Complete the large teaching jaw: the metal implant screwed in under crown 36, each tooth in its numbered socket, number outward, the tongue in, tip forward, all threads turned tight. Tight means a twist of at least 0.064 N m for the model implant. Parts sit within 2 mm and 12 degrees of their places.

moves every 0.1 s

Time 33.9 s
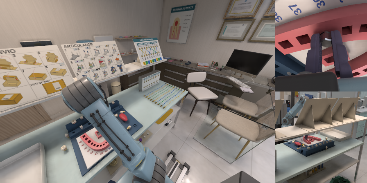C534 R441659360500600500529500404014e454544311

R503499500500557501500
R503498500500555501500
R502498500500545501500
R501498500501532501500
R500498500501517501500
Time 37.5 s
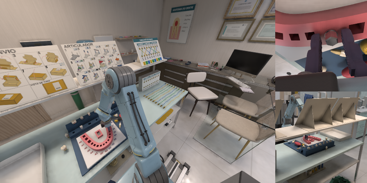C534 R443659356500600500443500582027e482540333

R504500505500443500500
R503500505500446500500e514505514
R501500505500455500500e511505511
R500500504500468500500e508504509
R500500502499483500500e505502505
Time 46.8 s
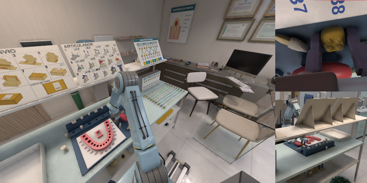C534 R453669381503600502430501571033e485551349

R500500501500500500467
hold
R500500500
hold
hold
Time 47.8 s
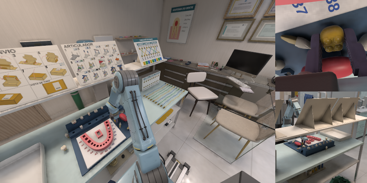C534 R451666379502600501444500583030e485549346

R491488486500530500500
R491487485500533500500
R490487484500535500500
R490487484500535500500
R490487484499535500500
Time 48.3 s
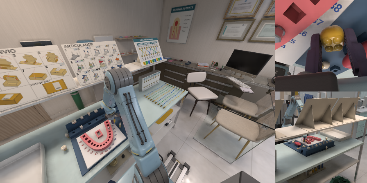C534 R446659371502600500506500600030e479543336

R491487484499535500500
R490487484500534500500
R490488484500535500500
R490489485500535500500
R491491485499534499500
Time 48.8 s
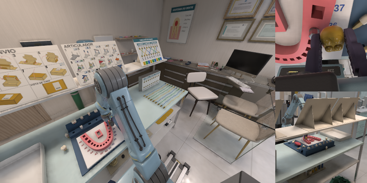C534 R441652362501600498567501575030e474539324

R491494485499531499500
R492499488499527500500
R495505492500519500500
R497508495500512499500
R498506497500506500500
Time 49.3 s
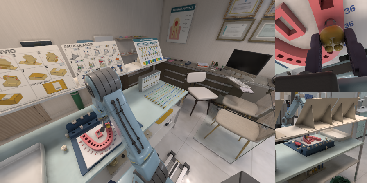C534 R438653357502600496590500544030e469538319

R499502499500502500500
hold
R500500501
hold
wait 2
R500501500
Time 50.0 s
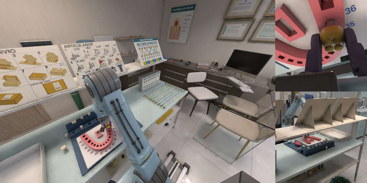C534 R438654357501600496590500544030e469539319

R500502500500499500500
R500504500
R500505500
R500506500
R500506500
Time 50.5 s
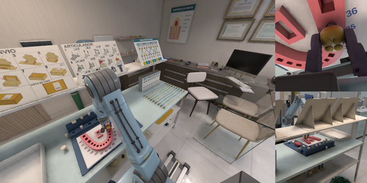C534 R438655357501600496590500544030e468540321

R500506500
R500505500
R500505500
R500505500
R500504500
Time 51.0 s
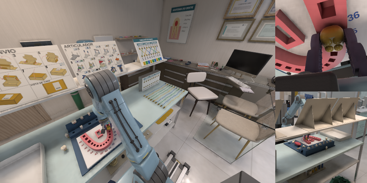C534 R438659357501600496590500544030e466541322

R500502500
hold
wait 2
R500501500500500500510
R500501500500500500504
R500501500500500500507
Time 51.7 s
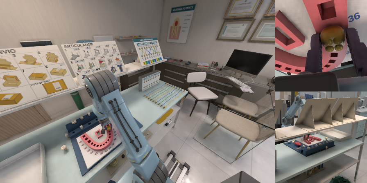C534 R438659357501600496590500544034e466541322

R499501499
R499496499
R500488500
R501482505500507501500
R502481513500517503500
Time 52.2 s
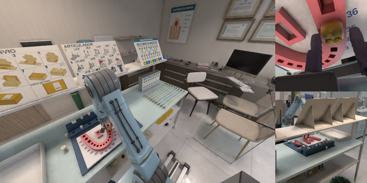C534 R438655357501600496591501541037e468539321

R504485520500526504503
R506492524499532505500
R506499525498535506500
R506502527498536506500
R506504526497535506504
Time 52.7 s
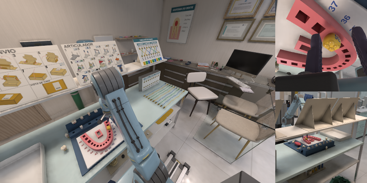C534 R440651370489599497598510482040e471540324

R505506526496535506500
R506506526495535506500
R506506526494535506500
R506506526493534506504
R506507526492534507500
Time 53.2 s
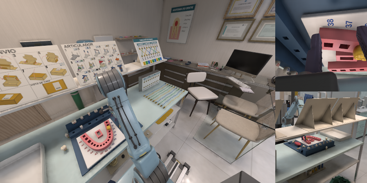C534 R443655384477597498564514424048e471545333

R506506525491534507500
R506506526490534506500
R505506526490533506503
R506506526489533507500
R506505524489531507500
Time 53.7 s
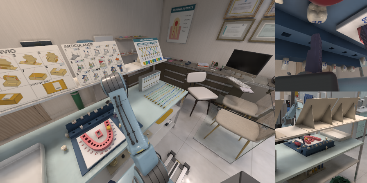C534 R446658399464593498504499400051e471552343

R505505522489528506500
R503504518491523504500
R503503513494516503500
R502502507496509502503
hold
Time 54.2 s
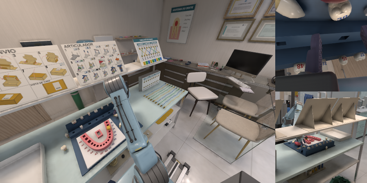C534 R448660407457590499467483407051e471558349

hold
hold
R500500500
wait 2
R500503498500500500495
R501505495499500501488
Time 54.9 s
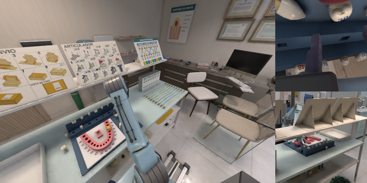C534 R448661407456590499467483407051e471558349

R501508491
R501511490499500501491
R501513490
R501514493499499500500
R500513495
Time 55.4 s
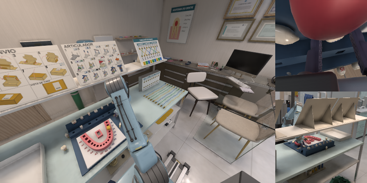C534 R449667402456590497468481407037e471559350

R499510497499500500495
R499505498
R500502498
hold
hold
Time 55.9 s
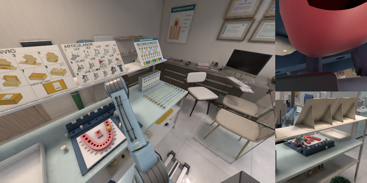C534 R449669401455589496467480408032e471561351

R500499500500500500468
hold
hold
hold
hold
hold
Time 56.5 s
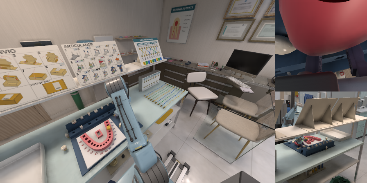C534 R449669401455589496467480408028e471561351

R499494499501497500500
R499488498503493501500
R498486495506486502500
R497489493509478503500
R495490491512472504500
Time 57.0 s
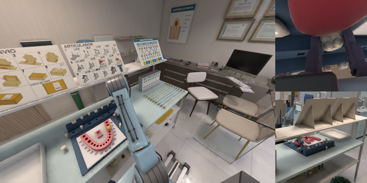C534 R448664399454589495488488401028e474557349

R495491490514469504500
R495493490515468504500
R495494490515468505500
R495494489515468505500
R495493490515469506500
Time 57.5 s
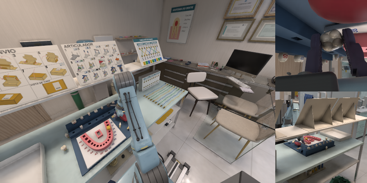C534 R445660393450586491546518413028e482552349

R495493490515469506500
R495494490516469506500e511495499
R495494489517469506500
R495494490517469507500
R495494490517469507500
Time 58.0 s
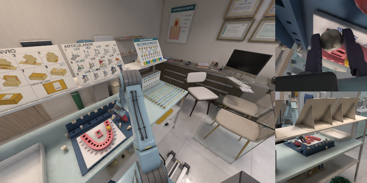C534 R442656388446583487580546462028e490550349

R495494490517469507500
R495494489517470507500
R495494490518470508500
R495494490518470509500
R496494490518470509500
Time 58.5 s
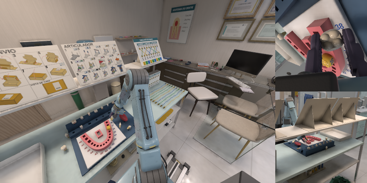C534 R439653382443580483575560529028e498549350

R496494490518472509500
R495493490519471509500
R495494490519471509500
R495494489519472510500
R495494489520472510500
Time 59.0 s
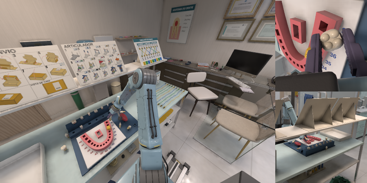C534 R437649377439577479534549580028e507549351

R495495490520472510500
R495496490520473511500
R495498490520474511500
R495500491518476510500
R496504492516479509500
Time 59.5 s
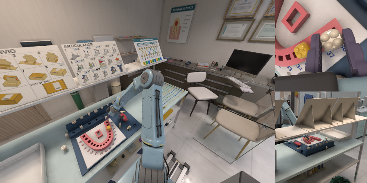C534 R434648371436573476481516597028e517553355

R498508494512485507500
R498510496507491504500
R498507498503495502500
R500503499
hold
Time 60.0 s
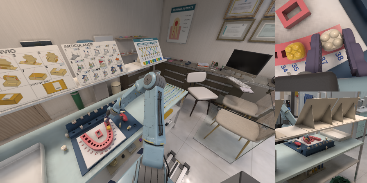C534 R433651369435571474464501593028e520558359

hold
hold
R500501501501502500500
R499502501501504499500
R499504500
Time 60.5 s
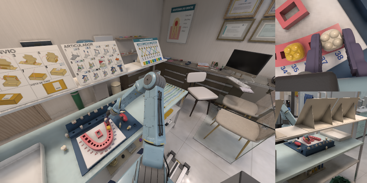C534 R433652370435572477467501595028e520558359

R500505500500501500500
R500506500
R500505500
R500506500
R500506500
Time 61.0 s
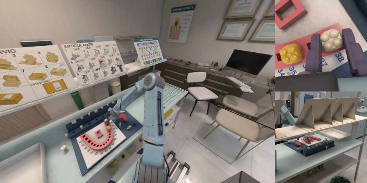C534 R433655369434572477468501595028e520561361

R501506500
R501506501
R501506501
R501505501
R501504500
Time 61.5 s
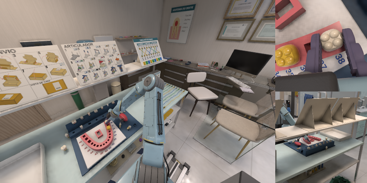C534 R433658370434571477467501595028e520563363

R501503500
hold
R500500500500500500500
hold
hold
hold
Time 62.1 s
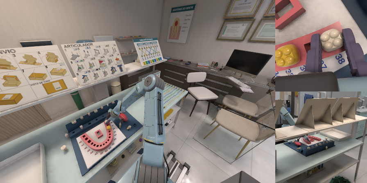C534 R433658369434571477468500595028e521564363

hold
R500500500500500500510
R500500500500500500504
hold
hold
R500500500500500500503
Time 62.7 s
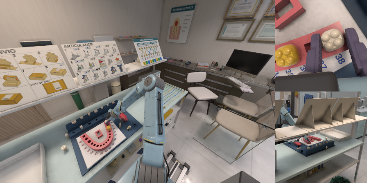C534 R433658369434571477468500595032e521564363

hold
R500500499
R500494499
R500486500
R494481507505499497500
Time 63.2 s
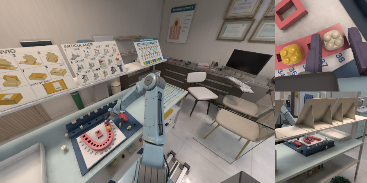C534 R433655369434571477468500595035e521561362

R485479515510497493507
R475484522515494489500e451473477
R470493529519493485511e443483481
R468500532521492483500e440493484
R468503532521491483500e441500486
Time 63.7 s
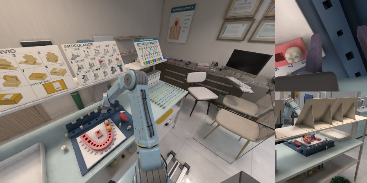C534 R418649384456590497453480586047e496551352

R469504531520491483504e442506487
R470504530518492483500e444510487
R474503526516493484500
R481502519512495488500
R488502512508496492500
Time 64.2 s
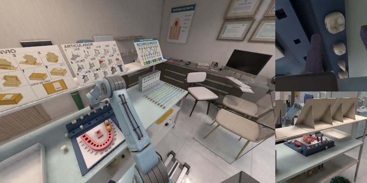C534 R405650397480596519437473572051e469556345

R495501506
hold
hold
R500501500
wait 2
R500501500
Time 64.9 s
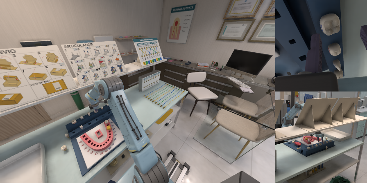C534 R404651398482596520435473571051e466557345

hold
hold
hold
R500502500498500498496
R499505500495500496487
R498509501493499495500
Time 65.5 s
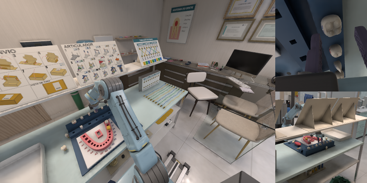C534 R404652398484597517435477572038e465559346

R499511501493499494497
R499513501495500496500
R498513501498500498496
R498508502
hold
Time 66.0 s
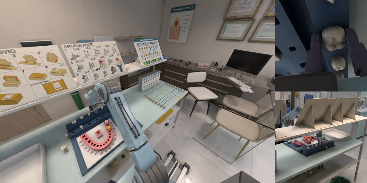C534 R403658399490599509433487573031e462566350

R499501501500500500469
hold
hold
hold
hold
